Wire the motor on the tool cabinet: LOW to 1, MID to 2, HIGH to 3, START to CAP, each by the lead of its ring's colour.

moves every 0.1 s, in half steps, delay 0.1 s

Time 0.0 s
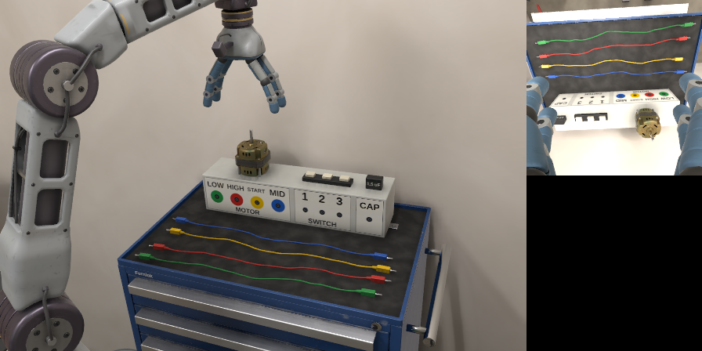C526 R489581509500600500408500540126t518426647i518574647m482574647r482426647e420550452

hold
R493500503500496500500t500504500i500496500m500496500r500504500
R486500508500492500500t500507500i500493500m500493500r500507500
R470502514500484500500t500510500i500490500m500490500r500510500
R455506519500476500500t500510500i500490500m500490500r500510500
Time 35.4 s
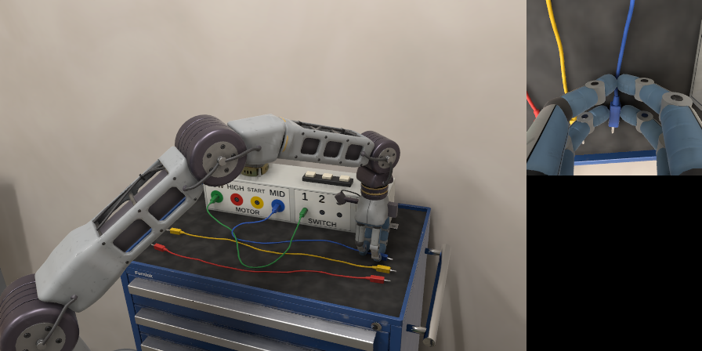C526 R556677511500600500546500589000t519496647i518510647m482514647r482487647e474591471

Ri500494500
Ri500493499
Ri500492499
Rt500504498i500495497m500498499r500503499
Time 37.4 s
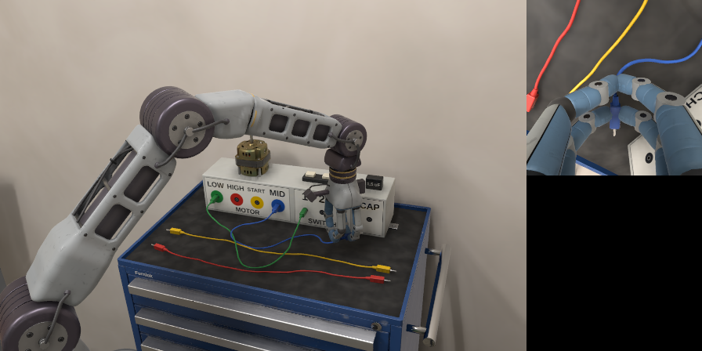C526 R539667514500600500463500593000t518499646i518508648m482511645r482490645e461577469

R464496515502434501500
R463498517502434501500
R463498521500434500500
R461500532500440500500
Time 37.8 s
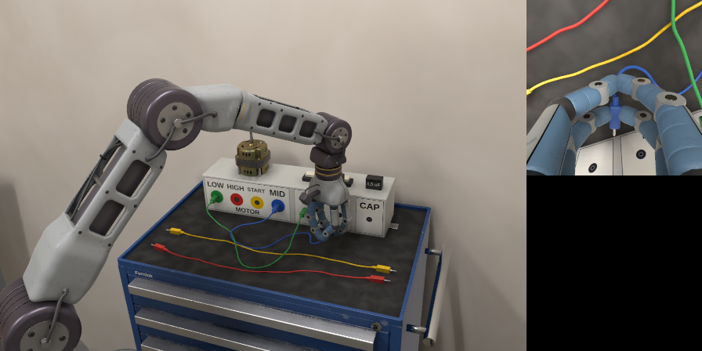C526 R531667517500600500424500564000t518499646i518508648m482511645r482490645e456573470

R460502541500448500500
R471502541500466500500
R487504535
R496504521
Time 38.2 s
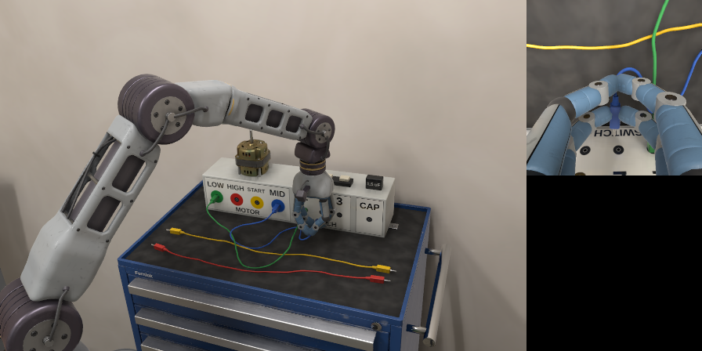C526 R524667526500600500407500537000t518499646i518508648m482511645r482490645e453572474

R499502509
hold
hold
R507500507500494500500
R513502513500490500500
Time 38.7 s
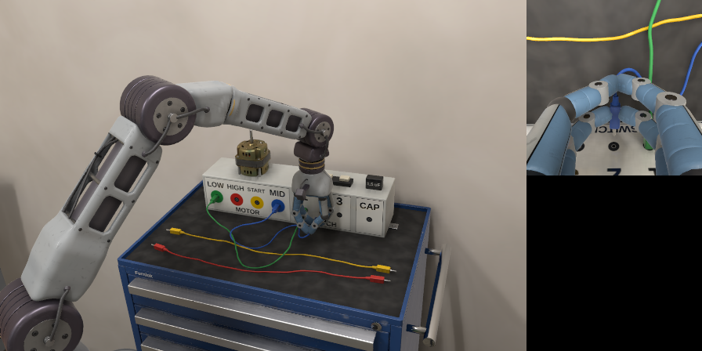C526 R524668527500600500407500537000t518499646i518508648m482511645r482490645e453572475

R512502515500492500500
R508500514
R506500513
R505500510
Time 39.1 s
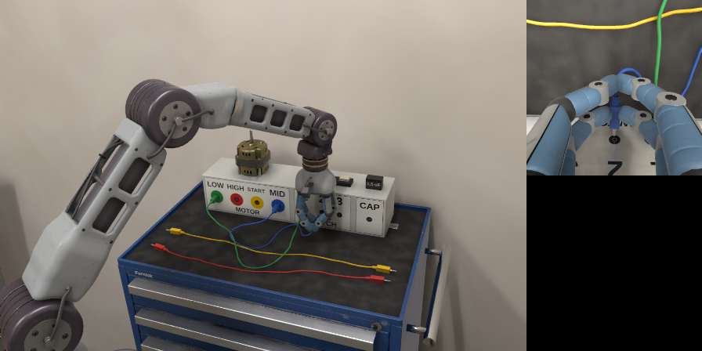C526 R526668530500600500405500532000t518499646i518508648m482511645r482490645e455575477

R504498509
R504498509
hold
hold
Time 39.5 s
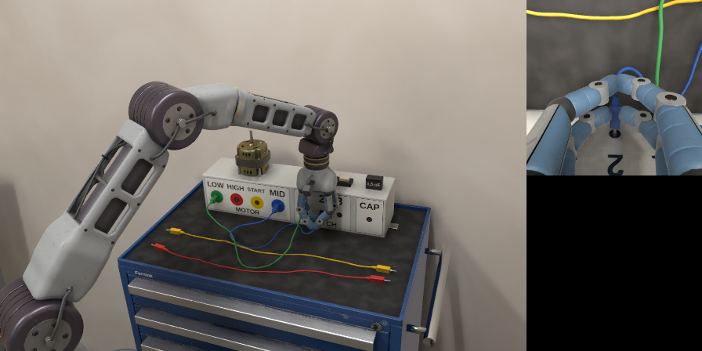C526 R527668532500600500405500532000t518499646i518508648m482511645r482490645e455576478

hold
R504498512
R509498520
R508500521
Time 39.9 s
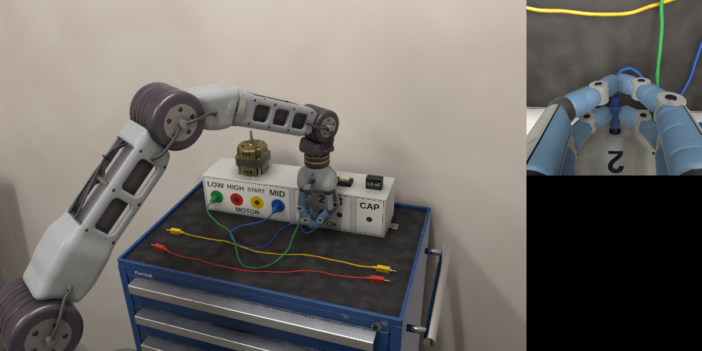C526 R527667533500600499405500532000t518499646i518508648m482511645r482490645e456577478

R509500523m500453462
hold
hold
R503502507
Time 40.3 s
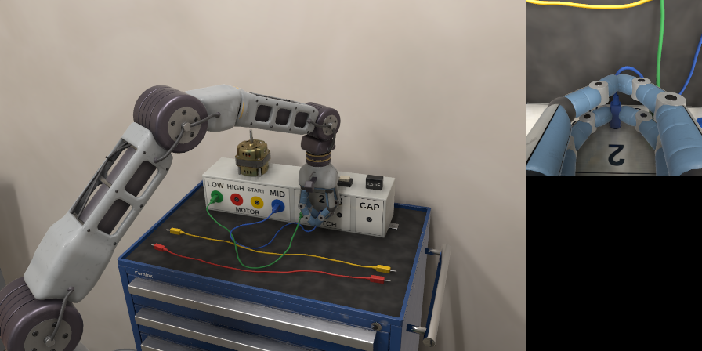C526 R528667535500600499405500532000t519499646i518508648m482511645r482491645e457579480

R500502500
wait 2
Rt500535472i500450455m500454463r500545463
R502500504t500523483i500461470m500464476r500535476
R502498504t500497496i500490491m500490494r500508494
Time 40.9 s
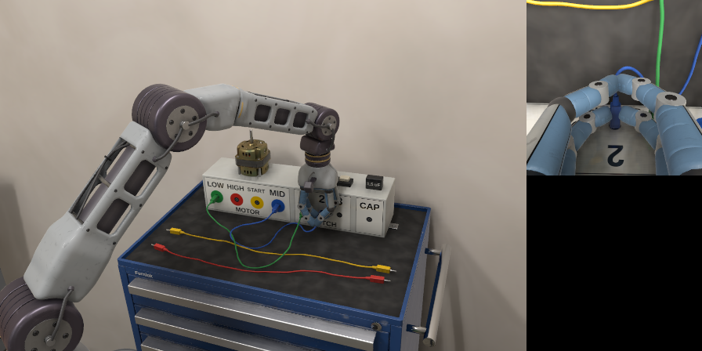C526 R528667535500600500405500532000t519499646i518508648m482511645r482490645e456578479

R501496503t500478501i500515499m500511501r500487501
R497482498t500476501i500519500m500515501r500483501
R486466489502496501500m500516502r500483502
R452462479502486501500t500493500m500509501r500491501
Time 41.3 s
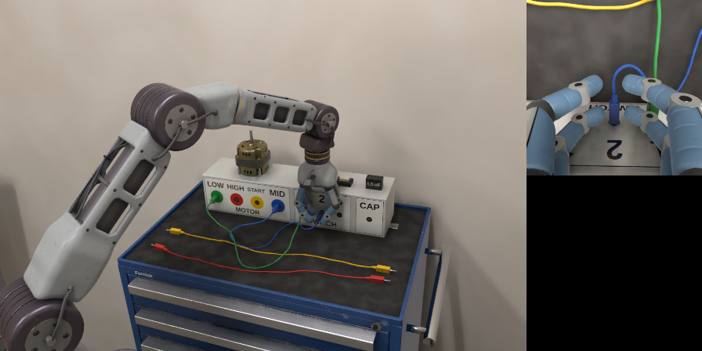C526 R527664534500600500405500532026t519478646i518520646m482521646r482479646e456577479

R417466473500476500500m500502500r500498500
R395472476500466500500r500501500
R392484479500458500500
R391490485500452500500
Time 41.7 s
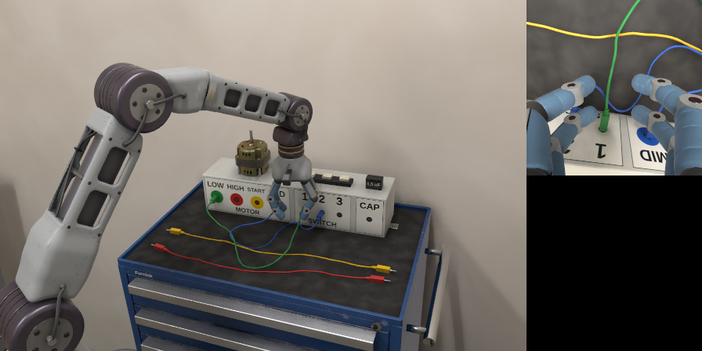C526 R509658529500600501401500512036t519474646i518526646m482526647r482474646e444565472

R393494489499450502500
R394496492499448502500
R394500492499448502500
R394502495500446500500
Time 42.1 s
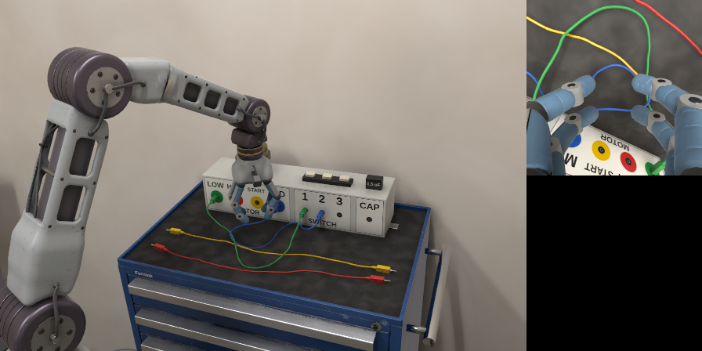C526 R486657527500600500403500475036t519474646i518526646m482526646r482474646e429556466

R396504496499446502500
R393506496499448502500
R392510498501450503500
R391514497502452501500
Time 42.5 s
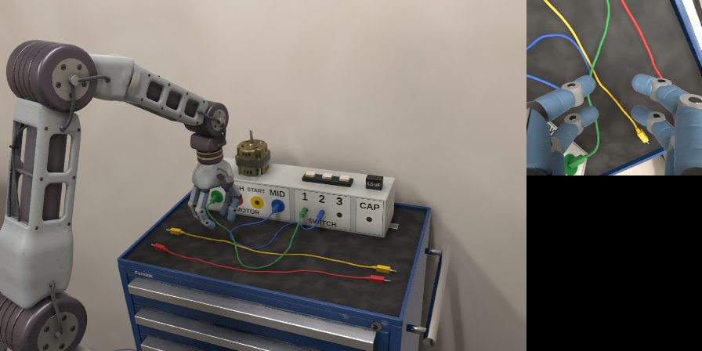C526 R463658526501600500420500439036t519474646i518526646m482526646r482474646e416551460

R392516498500456500500
R394522499499464502500
R404528498501472503500
R431526496501484503500
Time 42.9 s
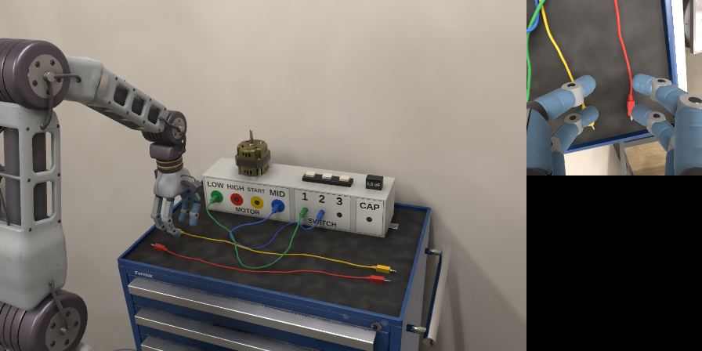C526 R440663525500600500442500418036t519474646i518526646m482526646r482474646e407548455

R459522498
R484512499500500500500
R496504500
hold
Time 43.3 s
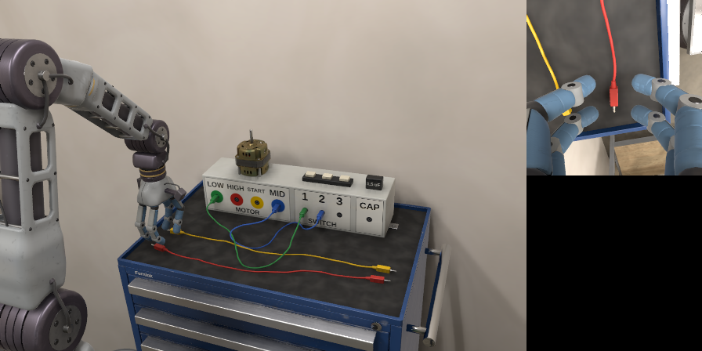C526 R433666525500600500446500416036t519474646i518526646m482526646r482474646e404548454

hold
R500518500t500501500i500499500m500499500r500501500
R498538499t500504500i500495500m500495500r500505500
R498546499t500504500
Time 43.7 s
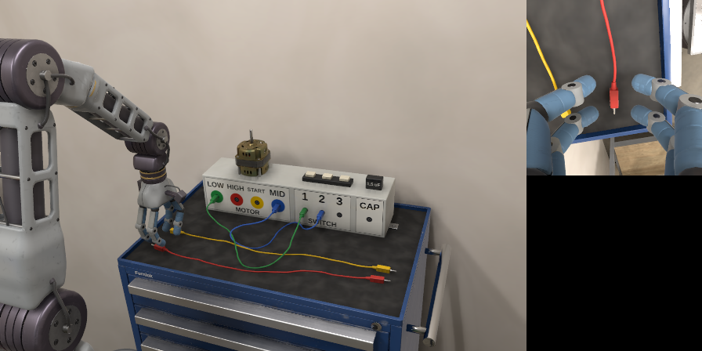C526 R432670525500600500446500416033t519476646i518525646m482525646r482475646e405548457

R500540500t500504500i500495500m500495500r500505500
R500528500t500504500i500495500m500495500r500505500
R500516500t500504500i500495500m500495500r500505500
R500508500t500504500i500495500m500495500r500505500
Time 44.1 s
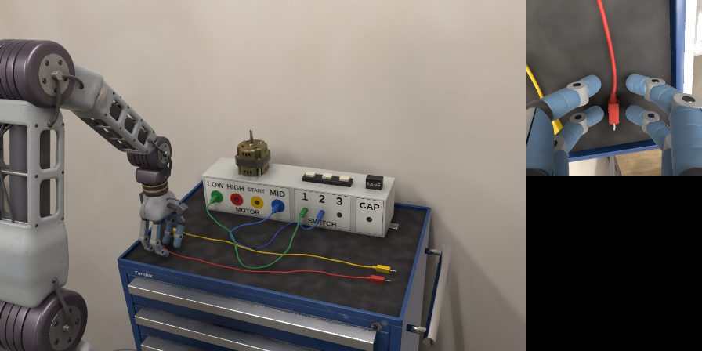C526 R432676525500600500446500416023t519480646i518519646m482519646r482481646e407549461

Rt500504500i500495500m500495500r500505500
Rt500504500i500495500m500495500r500505500
R500502500t500504500i500495500m500495500r500505500
Rt500504500i500495500m500495500r500505500
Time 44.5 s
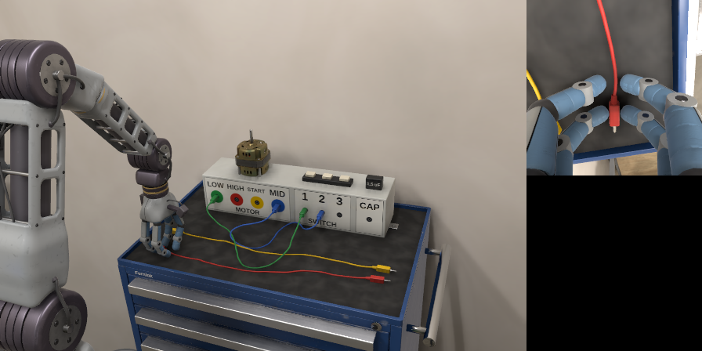C526 R432677525500600500446500416012t519485646i518513647m482514647r482486647e407550461

Rt500504500i500495500m500499500r500501500
Rt500504500i500495500m500500499r500499500
Rt500504500i500495500m500500499
Rt500504501i500495500
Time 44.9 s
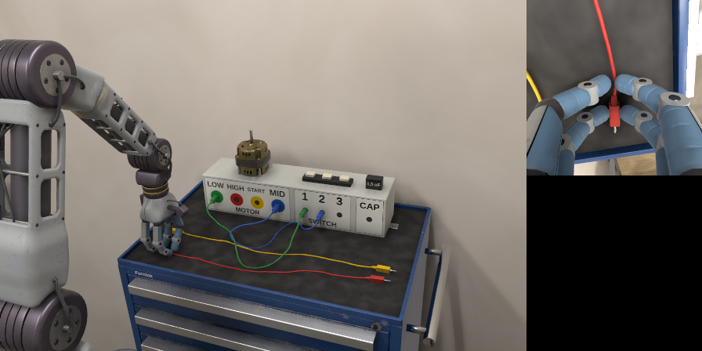C526 R432677525500600500446500416002t519490646i518508647m482513647r482486647e407550461

Rt500504500i500495499
Rt500505500i500494499
Rt500506499i500494499
Rt500506499
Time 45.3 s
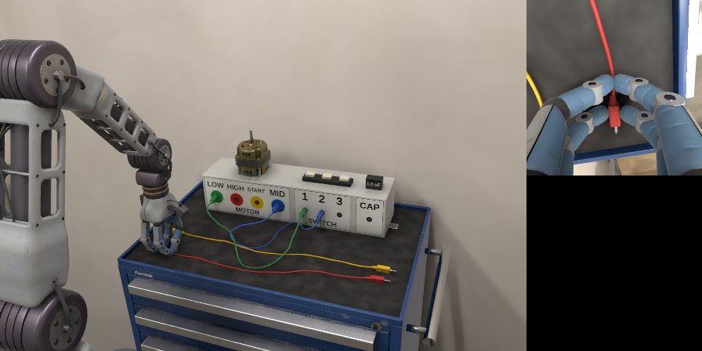C526 R432677525500600500446500416000t519493647i518506648m482513646r482486647e407550461

Rt500509496i500487494m500490497r500512496
Rt500523486i500467478m500470483r500532482
Rt500535474i500453458m500455466r500546465
R500498500t500537471i500450452m500452461r500549459
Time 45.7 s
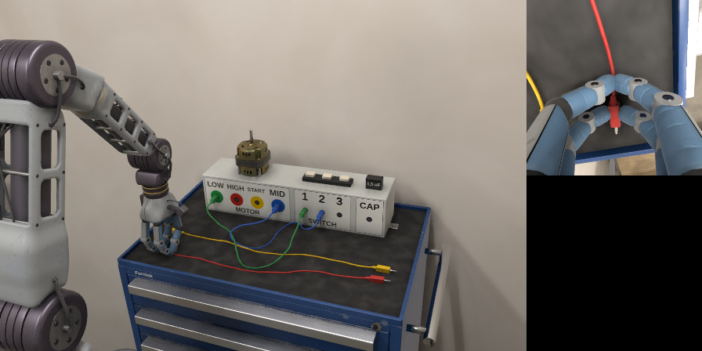C526 R432677525500600500446500416000t519496647i518505648m482511645r482489646e407550461

R501484498500502500500m500453462r500548460
R503464499500508500500m500454462
R511440505500526500500
R522426510500544500500
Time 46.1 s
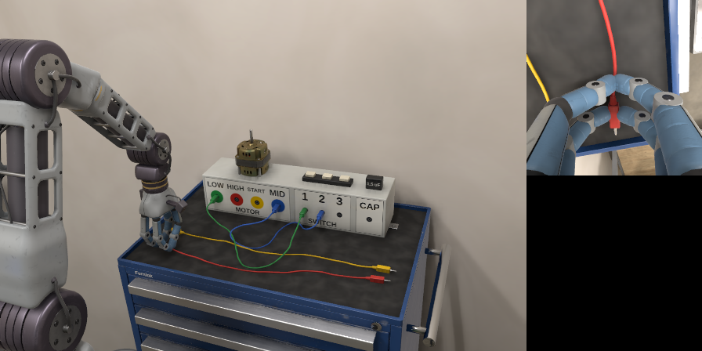C526 R433672525500600500442500419000t519497646i518505648m482510645r482489646e406549459

R539434517500560500500
R552450526500568500500
R558468532499572502500
R558480535500572500500
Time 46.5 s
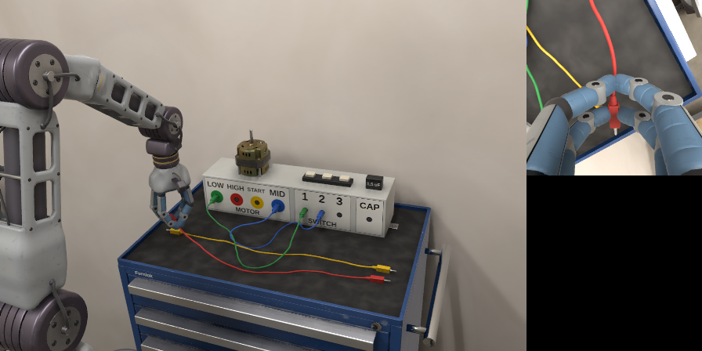C526 R442659529500600500412500452000t519497646i518505648m482510645r482489646e406548455

R561492539498572499500
R560500543498572499500
R563510547500570500500
R563518550501564498500
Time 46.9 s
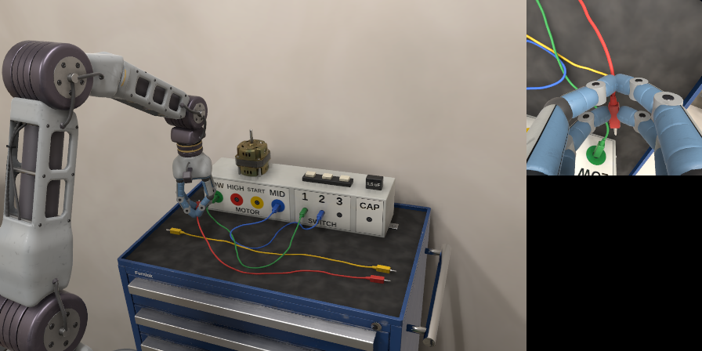C526 R455658538499600500400499504000t519497646i518506648m482510645r482489646e413551464

R561530553501550498500
R553540548501536498500
R535540534500518500500
R517530518
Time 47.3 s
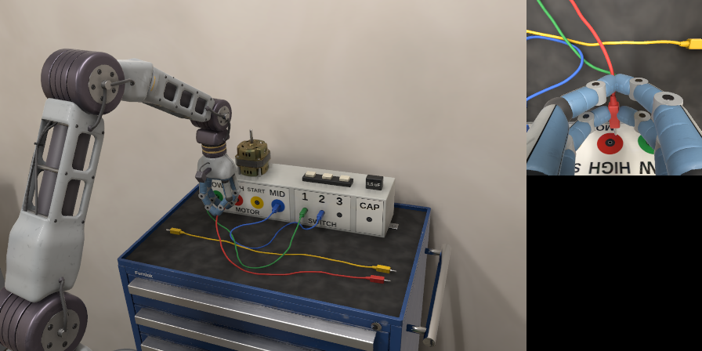C526 R467664548500600500407500537000t519497646i518506648m482510645r482489646e422558476

R505518508
R501506503501500498500
R500500500
hold
